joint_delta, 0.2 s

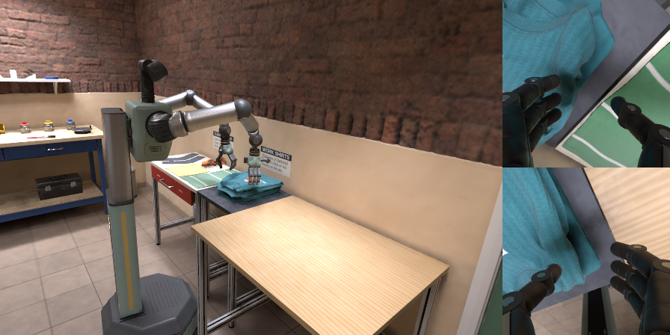R joints 108 20 -125 86 -62 21 -101, 581 -141 147, -4 3 -100, -23 -97 -2, 57, tips 0 -38 145, 23 36 147, 0 37 147, -23 36 147. L joints 107 29 -120 100 -62 11 114, 542 134 150, 2 -8 -100, -68 73 -7, 57, tips 0 38 145, 23 -37 147, 0 -36 147, -23 -38 147. Torso joints 792. Base. Camera -232 -1592 737, 46 83 -30, 88 -47 4

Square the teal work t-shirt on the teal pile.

R516515496503491512485501t500500500i500500500m500500500r500500500 L517522499513490511490501t500500500i500500500m500500501r500500500 B500500500
